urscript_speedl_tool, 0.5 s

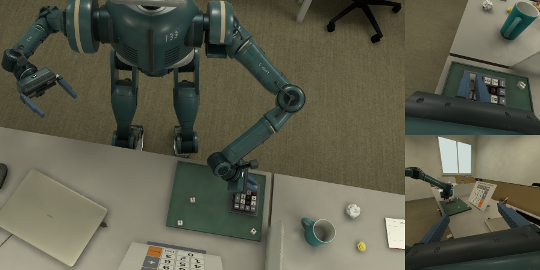R -350 1101 599, 74 7 -67, -64 -25 -73, 110. L 298 1312 419, 68 73 -10, -14 0 -99, 14. Base. Camera 2117, 8 90 42, 100 -9 0

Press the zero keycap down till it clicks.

speedl(in_tool([0.000, 0.000, 0.000, 0.00, 0.00, 0.00]), a=5) # right
rq_move(0) # right
speedl(in_tool([0.003, -0.001, -0.005, 0.01, 0.00, -0.01]), a=5) # left
rq_move(255) # left
set_base([0.000, 0.000, 0.000])
